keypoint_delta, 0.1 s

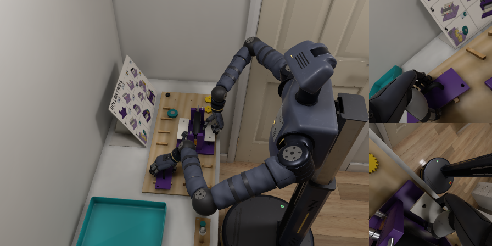R 106 1274 1131, -66 73 -18, 75 64 -17, 11, tips 16 32 123, 24 60 124, 6 57 123, -10 43 56, -22 42 51. L -97 1310 915, 0 100 0, 100 0 -9, 66, tips 15 -7 124, 21 -88 125, 4 -88 125, -13 -88 121, -28 -84 109. Base. Camera 2147, 0 73 68, 100 0 0

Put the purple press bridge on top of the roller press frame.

R500503500508507498491493502t501509497i500497500m500500500r499500501l501499501 L500500500485500501515501499t500487500i500506500m500505500r500502500l500499500 B500500500
